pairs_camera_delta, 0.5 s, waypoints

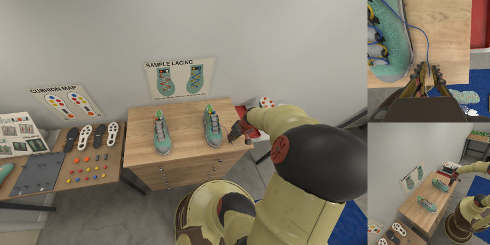R 300 99 845, -3 45 89, 99 -11 9, 18. Camera 1732, 0 -58 -81

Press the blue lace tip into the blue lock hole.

position x=-1 y=-11 z=+11 rotation rx=-8.6 ry=+1.3 rz=-1.0
